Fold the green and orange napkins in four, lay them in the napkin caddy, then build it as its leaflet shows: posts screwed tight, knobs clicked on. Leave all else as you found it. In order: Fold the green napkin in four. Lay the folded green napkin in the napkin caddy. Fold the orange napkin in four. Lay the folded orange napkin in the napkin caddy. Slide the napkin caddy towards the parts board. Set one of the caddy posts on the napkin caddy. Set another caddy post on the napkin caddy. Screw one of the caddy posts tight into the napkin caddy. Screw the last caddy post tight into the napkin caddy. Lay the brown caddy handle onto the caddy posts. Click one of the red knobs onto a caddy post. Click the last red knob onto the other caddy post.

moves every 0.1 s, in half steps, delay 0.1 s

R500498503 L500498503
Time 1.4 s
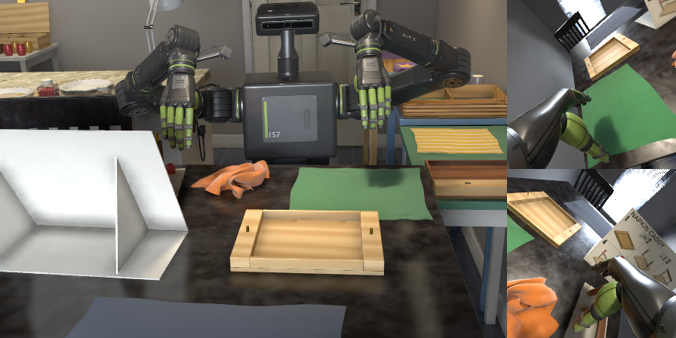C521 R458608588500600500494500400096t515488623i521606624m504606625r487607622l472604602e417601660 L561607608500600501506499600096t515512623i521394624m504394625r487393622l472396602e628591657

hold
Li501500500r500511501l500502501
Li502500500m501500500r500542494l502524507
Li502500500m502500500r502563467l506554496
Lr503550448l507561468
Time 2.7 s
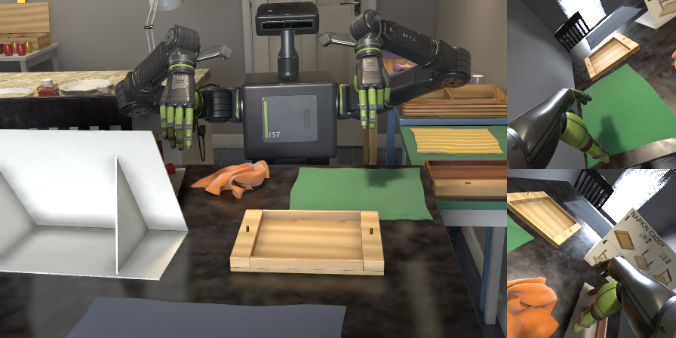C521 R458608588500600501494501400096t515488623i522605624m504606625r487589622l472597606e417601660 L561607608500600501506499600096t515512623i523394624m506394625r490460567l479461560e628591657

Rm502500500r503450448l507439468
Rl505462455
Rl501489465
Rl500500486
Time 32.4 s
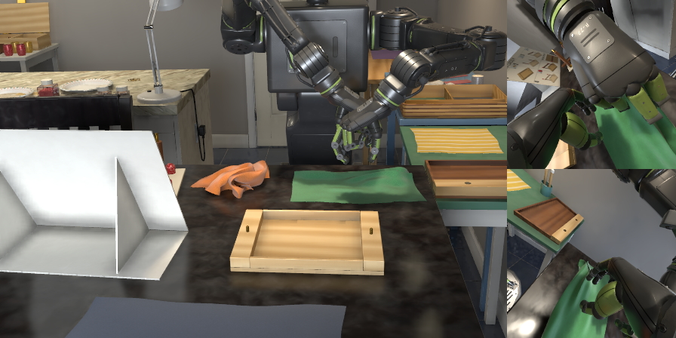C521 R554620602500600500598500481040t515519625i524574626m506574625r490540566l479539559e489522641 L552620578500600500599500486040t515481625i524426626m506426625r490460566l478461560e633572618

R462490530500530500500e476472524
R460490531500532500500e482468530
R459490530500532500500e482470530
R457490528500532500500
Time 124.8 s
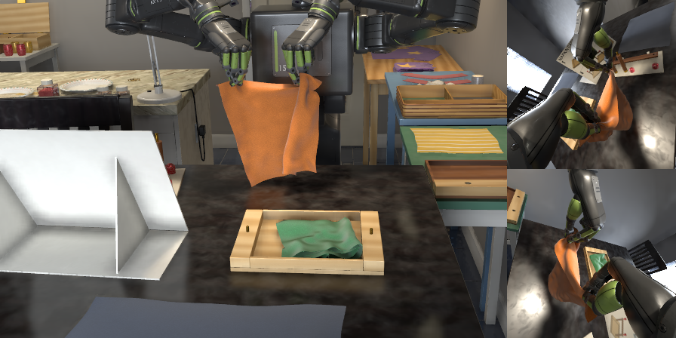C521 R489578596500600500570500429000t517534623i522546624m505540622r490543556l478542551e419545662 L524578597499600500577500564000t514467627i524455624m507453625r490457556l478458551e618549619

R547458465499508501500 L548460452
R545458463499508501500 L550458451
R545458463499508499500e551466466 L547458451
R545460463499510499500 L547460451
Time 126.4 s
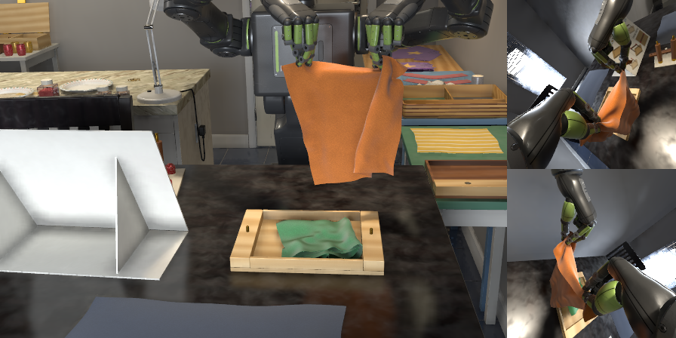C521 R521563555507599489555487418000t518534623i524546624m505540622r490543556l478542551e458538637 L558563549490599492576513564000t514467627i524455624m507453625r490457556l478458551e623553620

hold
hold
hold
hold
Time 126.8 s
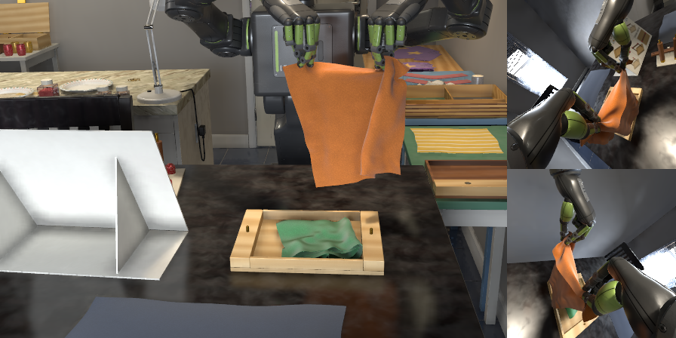C521 R521562555508599488554486417000t518534623i524546624m505540622r490543556l478542551e458538637 L558563549490599491576514563000t514467627i524455624m507453625r490457556l478458551e623553620

hold
hold
hold
hold
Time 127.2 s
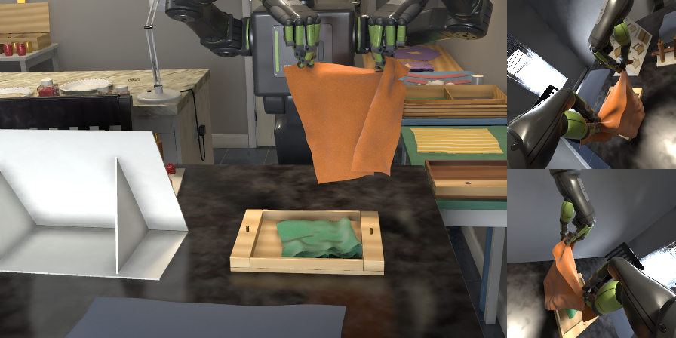C521 R521563555508599488554486417000t518534623i524546624m505540622r490543556l478542551e458538637 L558563549490599491576514564000t514467627i524455624m507453625r490457556l478458551e623553620

hold
hold
hold
hold
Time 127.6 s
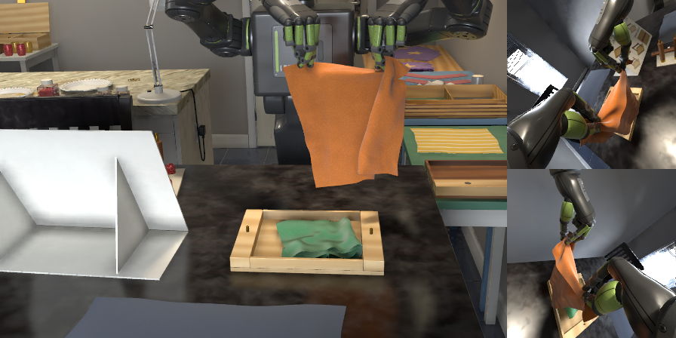C521 R521563555508599488554486417000t518534623i524546624m505540622r490543556l478542551e458538637 L558563549490599491576514564000t514467627i524455624m507453625r490457556l478458551e623553620

hold
hold
hold
hold
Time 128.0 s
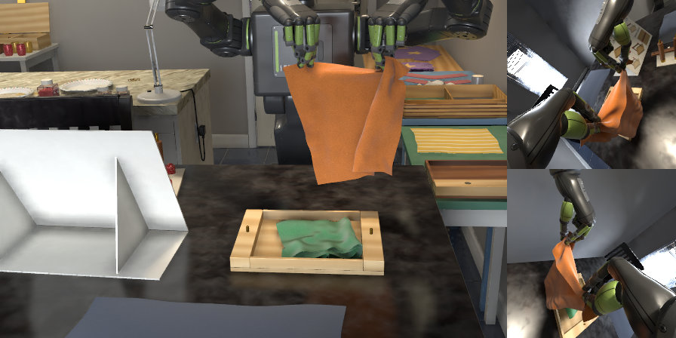C521 R521563555508599488554486417000t518534623i524546624m505540622r490543556l478542551e458538637 L558563549490599491576514564000t514467627i524455624m507453625r490457556l478458551e623553620

hold
hold
hold
hold
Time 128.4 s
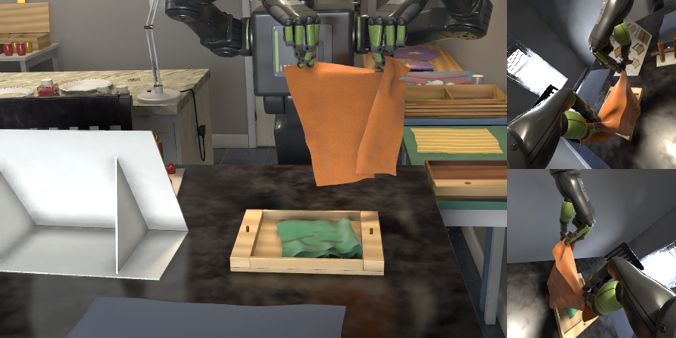C521 R521563555508599488554486417000t518534623i524546624m505540622r490543556l478542551e458538637 L558563549490599491576514564000t514467627i524455624m507453625r490457556l478458551e623553620

hold
hold
hold
hold
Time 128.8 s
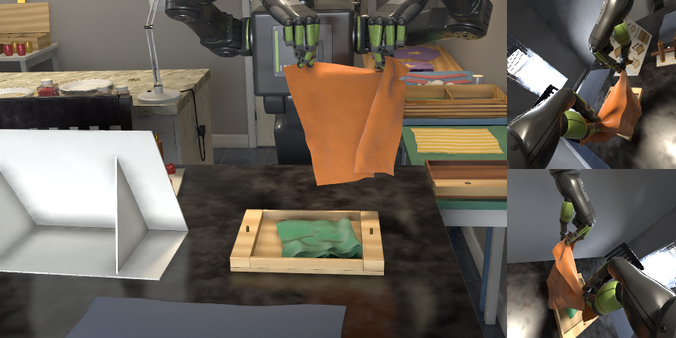C521 R521563555508599488554486417000t518534623i524546624m505540622r490543556l478542551e458538637 L558563549490599491576514564000t514467627i524455624m507453625r490457556l478458551e623553620

hold
hold
R497516500507496504500 L496512499506502494500
R494536500516494510500 L493528499510504487500
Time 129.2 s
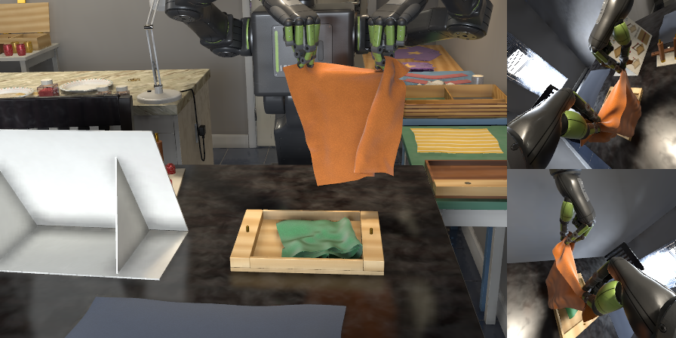C521 R521563555508599488554486417000t518534623i524546624m505540622r490543556l478542551e458538637 L558563549490599491576514564000t514467627i524455624m507453625r490457556l478458551e623553620

R494550508517494511500 L491544508513506484500
R499554524513496510500 L496550524510504487500
R501552547 L501548547506502492500
R504546564e452500514 L505542562e552520521
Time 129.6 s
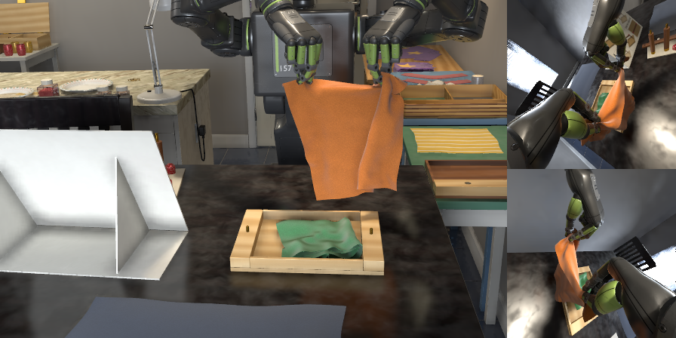C521 R521574557500600500558500419000t518534623i524546624m505540622r490543556l478542551e458542635 L557573552499600500579501561000t514467627i524455624m507453626r490457556l478458551e623556619

R504544569e450496518 L508544568
R507544566 L510546566
R505548562 L508550562
R504552561m499492494 L507550561
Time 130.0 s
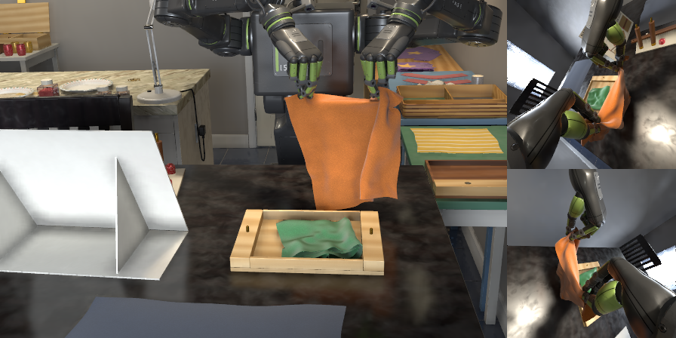C521 R522583569500600499558499419000t518534623i524547624m505540622r490543556l478542551e450541639 L559582564500600500579500561000t514467627i524455624m507453626r490457556l478458551e632559624

R504552561 L507550561501502501500
R505550562 L507550561
R505550562e483502508 L507550561
R505550562e487500507 L508550562
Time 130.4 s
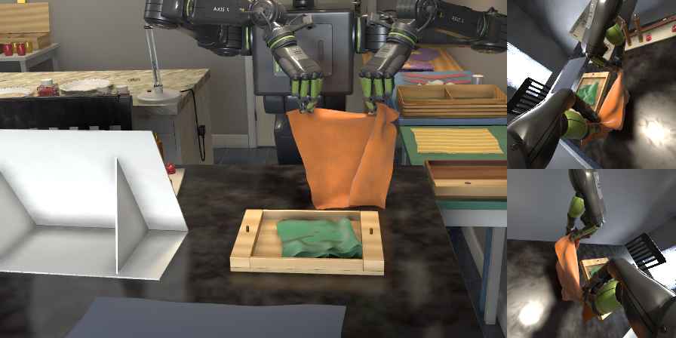C521 R524594581500600499558499419000t518534623i524547624m505540622r490543556l478542551e444542641 L561593576500600500579500561000t514467627i524455624m507453626r490457556l478458551e641565630

R505552562e490506504 L508550562
R507554561500498500500e492512500 L508552559500502500500
R505556559503496500500e492516497 L506554557
R506556557503494500500 L506554557500504500500
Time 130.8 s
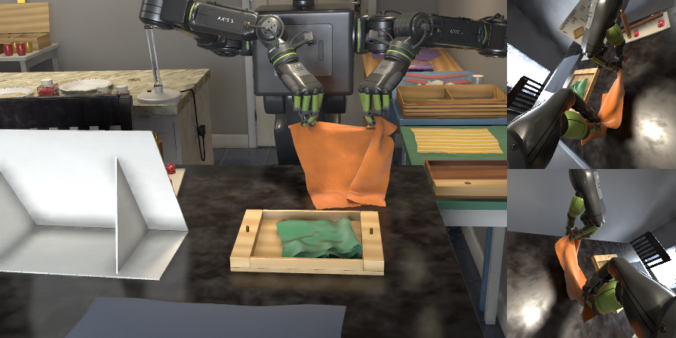C521 R526607595500600499559499419000t518534623i524547624m505540622r490543556l478542551e441544642 L563606590500600500580500560000t514467627i524455624m507453626r490457556l478458551e649570639

R504556555500494500500 L507556555500506500500
R504556555500494500500 L507556555500506500500
R504556555500494500500 L507556555500506500500
R504556555500494500500 L507554552500506500500
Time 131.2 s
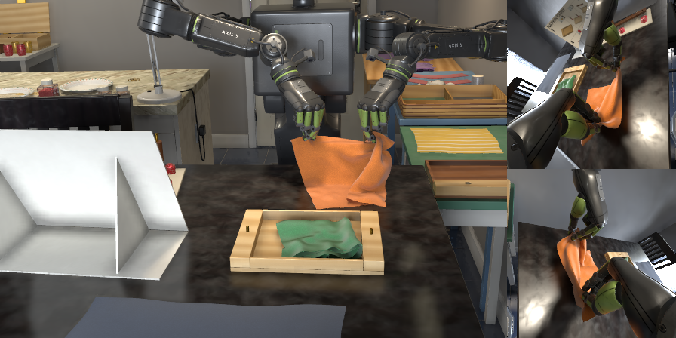C521 R528620606500600500562500422000t518534623i524547625m505540622r490543556l478542551e440550640 L564619601500600500582500557000t514467627i524455624m507453626r490457556l478458551e654574646

R504552552500494500500e501532490 L507550550500506500500
R504546547501494499500e503530492 L506546548500508500500
R504542544501492499500e499532493 L506542545500508500500
R503538542500492500500e499532493 L504538541500508500500
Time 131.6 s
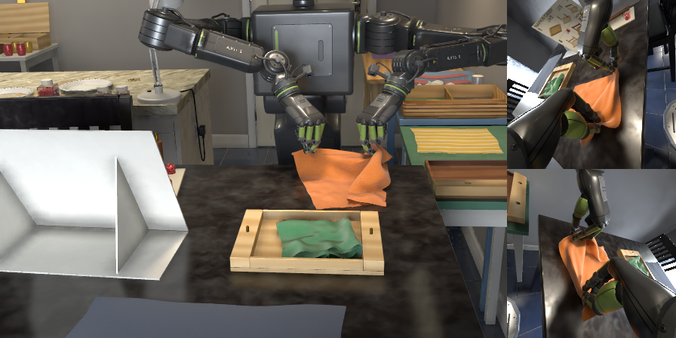C521 R529631616500600500565500424000t518534623i524547625m505540621r490543556l478542551e441557638 L566630611500600500585500553000t514467627i524455624m507453626r490457556l478458551e657577651

R501532538500492500500e503528494 L503532534500506500500
R501524530500494500500 L504524527500504500500
R500514517 L503512517
hold
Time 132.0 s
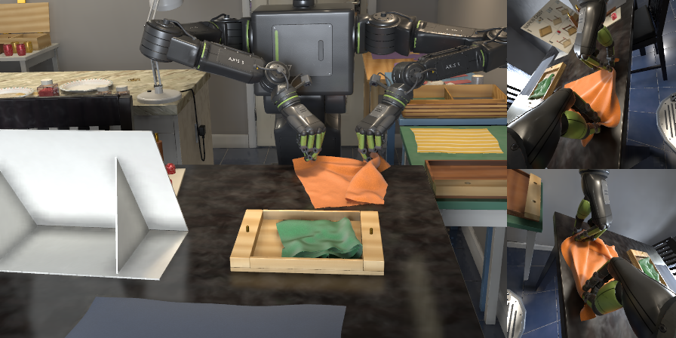C521 R530637622500600500569500427000t518535623i524547625m505540621r490543556l478542551e441562637 L567636617499600500587500550000t514467627i524455624m507453626r490457556l478458551e659578654

hold
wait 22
Lt505459481i495511494m497514491
Lt503476490i498499499m499501496r500501504l500501501
Lt501499497i501485502m500484501r500502508l501502506
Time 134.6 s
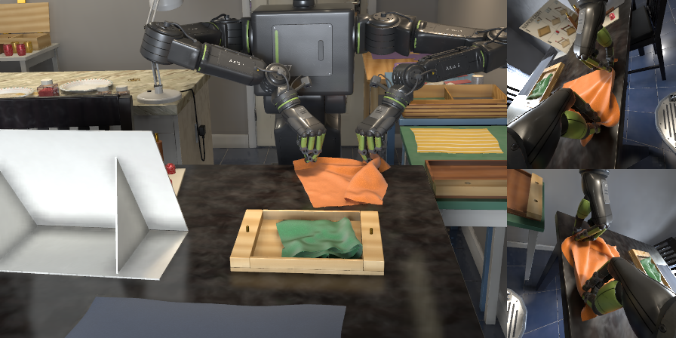C521 R530638622500600500569500427000t518535623i524547625m505540621r490543556l478542551e441562637 L567636617499600500587500550000t514466627i524454624m507452626r490457556l478458551e659578654

Lt501511498i501482501m500484500r500501506l501502505
R499498504 Lt501516499i500481500m499482499l500501503
Lt500512501m499490500r500500502l500500502
Li499495500m499496500
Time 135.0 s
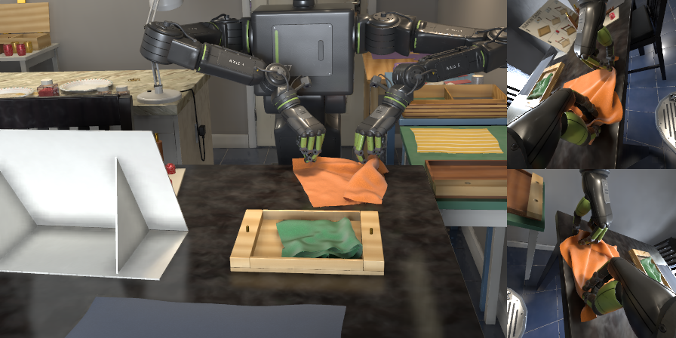C521 R530638623500600500569500427000t518535623i524546624m505540621r490543556l478542551e441562637 L567636617500600500587500550026t515474624i524433625m507432625r490459563l478461556e659578654

Lr500500502
Lt500499500m500501500r500500502l500500502
Lr500501501
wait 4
L494498503
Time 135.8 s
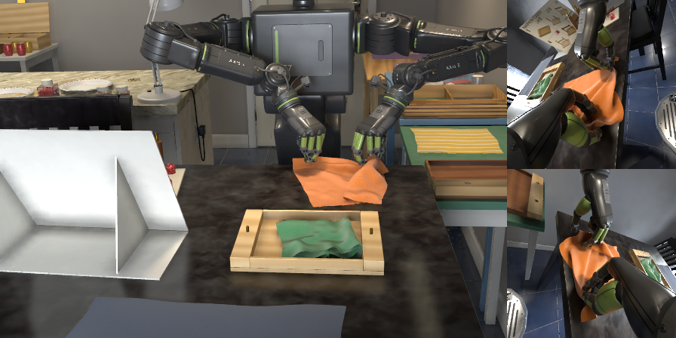C521 R530638623500600500569500427000t518534623i524546624m505540621r490543556l478542551e441562637 L567636617499600500587500550030t515476624i523431625m506431625r490460566l478461559e659578654

L493498501
hold
hold
hold
L499482501t500507500i500493500m500493500
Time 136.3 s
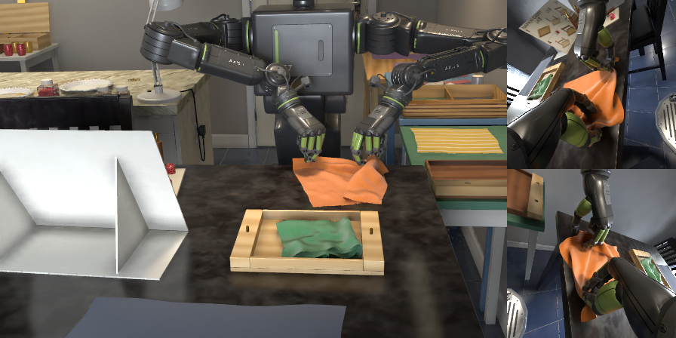C521 R530638623500600500569500427000t518534623i524546624m505540621r490543556l478542551e441562637 L566636617499600500587500550030t515476624i523431625m506431625r490460566l478461559e658578653

L497464500500502500500
L490448487499506499500e492480483
L482442470499510499500
L472442446501516499500
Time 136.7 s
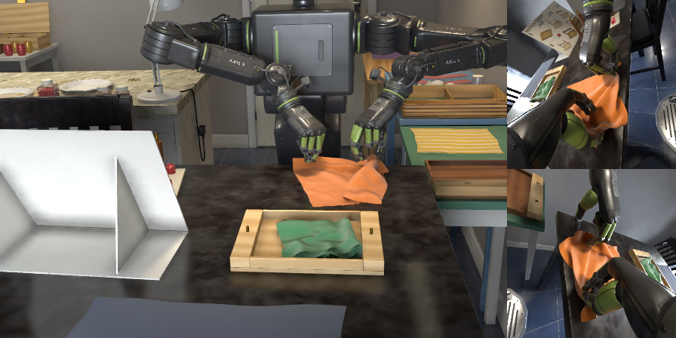C521 R530638623500600500569500428000t518534623i524546624m505540621r490543556l478542551e441562637 L566630616500600500588500548042t515482624i523424625m506424626r490460566l478461559e658576652

L461448429501522499500
L448464422500526500500
L441482421499526501500
L437502422499524499500
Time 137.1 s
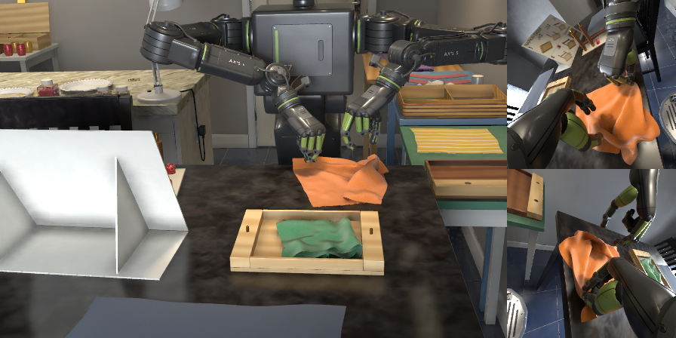C521 R530638623500600500569500427000t518534623i524546624m505540621r490543556l478542551e441562637 L558620602500600500594500534043t515482624i523424625m506424626r490460566l478461559e649574639

L434512422499524499500
L431518425497524500500e411516433
L432524429497522500500e412512443
L446534449497516500500
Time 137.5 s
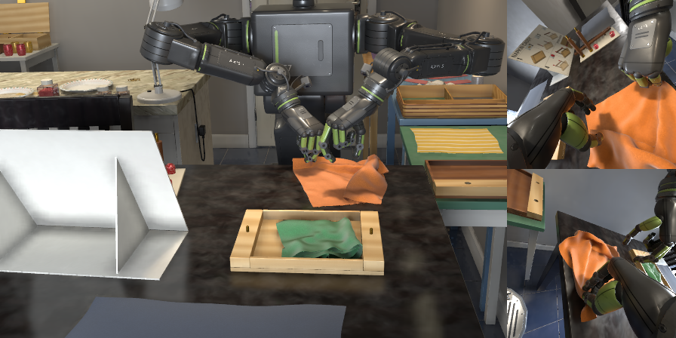C521 R530638623500600500569500428000t518534623i524546624m505540621r490543556l478542551e441562637 L542622582500600500599500514043t515483624i523424625m506424626r490460566l478461559e627577620

L463540472499510501500
L483526489499506501500
L496508499
hold
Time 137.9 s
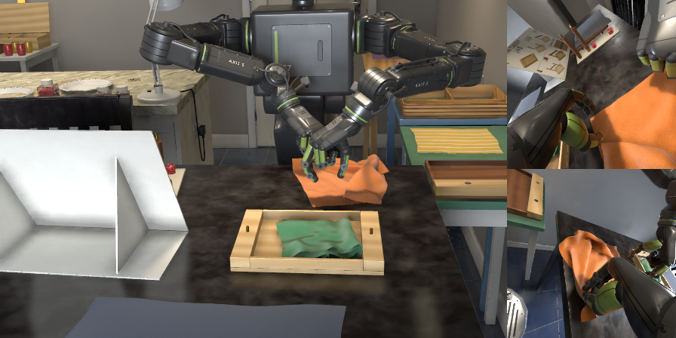C521 R530638623500600500569500428000t518534623i524546624m505540621r490543556l478542551e441562637 L535629576500600501600500506043t515483624i523424625m506424626r490460566l478461559e621581617

hold
R499498501
hold
L497512500499498499500
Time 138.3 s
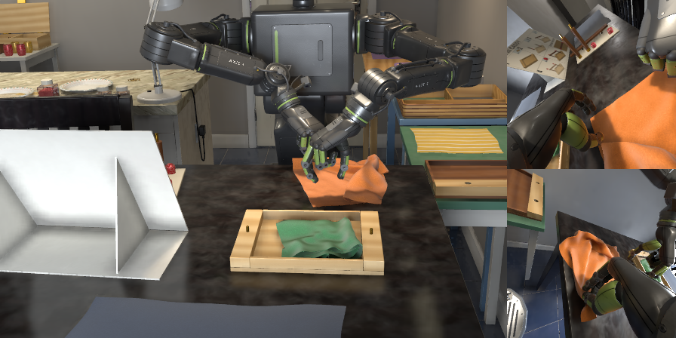C521 R530638623500600500569500427000t518534623i524546624m505540621r490543556l478542551e441562637 L535629576499600500600501506043t515483624i523424625m506424626r490460566l478461559e621581617

L493540496
L492550494500496500500
L496542496
L499530501500500500500
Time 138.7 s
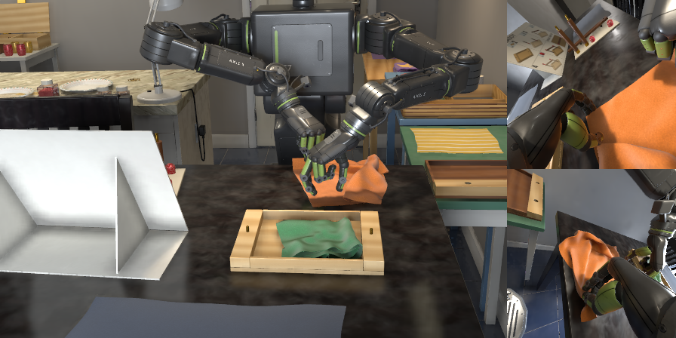C521 R530638623500600500569500427000t518534623i524546624m505540621r490543556l478542551e441562637 L534638575500600500600500509043t515483624i523424625m506424626r490460566l478461559e619585617

L500528506
L500520503
hold
L501514501
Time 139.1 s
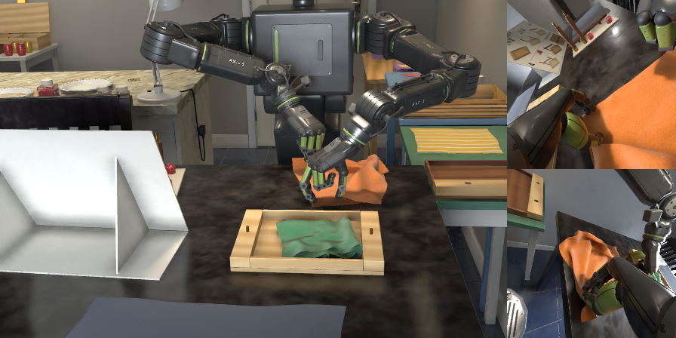C521 R530637623500600500569500428000t518534623i524546624m505540621r490543556l478542551e441562637 L534641575499600500600501508043t515483624i523425625m506425625r490460566l478461559e619587617

hold
Lm501498500
Lt500494500i500504500m500504500
L503512503
L503510503
